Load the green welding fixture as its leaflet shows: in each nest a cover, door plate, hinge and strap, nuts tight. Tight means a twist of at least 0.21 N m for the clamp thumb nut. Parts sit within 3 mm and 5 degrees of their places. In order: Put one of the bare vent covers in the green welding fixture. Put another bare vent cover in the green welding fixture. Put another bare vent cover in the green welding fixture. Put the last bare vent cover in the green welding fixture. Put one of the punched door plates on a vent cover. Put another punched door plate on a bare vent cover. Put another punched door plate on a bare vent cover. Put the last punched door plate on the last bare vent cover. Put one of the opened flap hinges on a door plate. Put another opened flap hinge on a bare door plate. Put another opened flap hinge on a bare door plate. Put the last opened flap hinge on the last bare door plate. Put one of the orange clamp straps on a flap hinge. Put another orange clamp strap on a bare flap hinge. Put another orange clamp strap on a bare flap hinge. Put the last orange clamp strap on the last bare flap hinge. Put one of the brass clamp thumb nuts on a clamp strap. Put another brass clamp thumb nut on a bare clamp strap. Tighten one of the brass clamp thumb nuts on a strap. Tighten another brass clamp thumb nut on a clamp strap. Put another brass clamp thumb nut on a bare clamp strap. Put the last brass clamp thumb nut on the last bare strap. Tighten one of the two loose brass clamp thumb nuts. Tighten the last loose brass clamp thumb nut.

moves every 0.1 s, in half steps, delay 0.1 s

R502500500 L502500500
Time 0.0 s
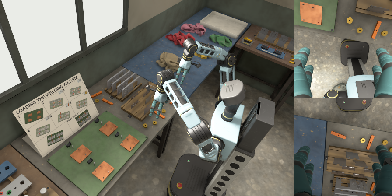C544 R578724532500600500459500409112t519434631i519566631m481566631r481434631e646698550 L538728464500600500541500591112t519566631i519434631m481434631r481566631e579701404

R502496498 L502496500
R502490498e498492500 L502490500e498492502
R502482498e498482500 L502482498e500482502
R502472498e500472500 L502472498e500472500
R502462500e500460500 L502462498e500460500
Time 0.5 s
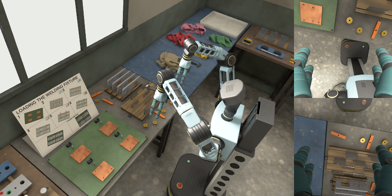C544 R578723532500600500459500409112t519434631i519566631m481566631r481434631e646698550 L538727464500600500541500591112t519566631i519434631m481434631r481566631e579700405

R502450500e498452500 L502450498e498452502
R502440500e496446499 L502440500e497446504
R502430500e494442497 L502430500e499442506
R502430498e494440497 L502430500e499440506
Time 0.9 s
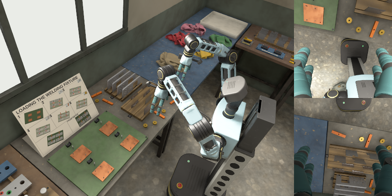C544 R578715532500600500459500409112t519434631i519566631m481566631r481434631e646689550 L538719464500600500541500591112t519566631i519434631m481434631r481566631e579691405

R502432498e496440497 L502430498e499440506
R502436498e496440499 L502436498e499440504
R502438498e498440500 L502438498e500440502
R502438500e498440500 L502440500e498440502
